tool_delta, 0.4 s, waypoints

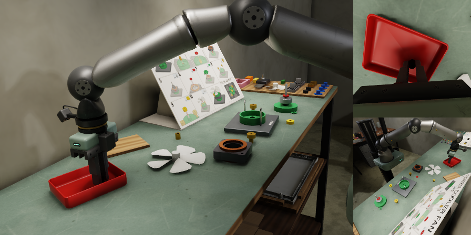R -203 379 710, 0 100 0, 44 0 90, 15. Base. Camera 404, -2 33 95, 100 7 0

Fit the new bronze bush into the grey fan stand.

R500500492500500500513 B500500500
